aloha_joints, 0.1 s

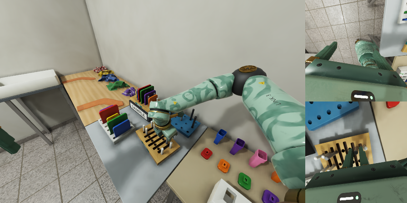R joints 113 39 -118 118 -129 100 -54, 447 -223 87, 6 -29 -96, -98 -21 0, 18. L joints 135 60 -107 111 151 -119 90, 449 301 283, -1 0 -100, 0 -100 0, 110. Torso joints 257. Base. Head -22 35. Camera 182 -33 529, 76 -31 -58, -38 -93 0
[2.363, 1.048, -1.868, 1.932, 2.634, -2.085, 1.569, 1.00, 1.972, 0.675, -2.056, 2.057, -2.256, 1.752, -0.950, 0.16, 0.257, 0.000, 0.000, 0.000, -0.389, 0.615]

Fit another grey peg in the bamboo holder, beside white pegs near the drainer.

[2.362, 1.048, -1.868, 1.933, 2.633, -2.085, 1.569, 1.00, 2.014, 0.685, -2.045, 2.069, -2.228, 1.779, -0.976, 0.16, 0.258, 0.000, 0.000, 0.000, -0.391, 0.615]
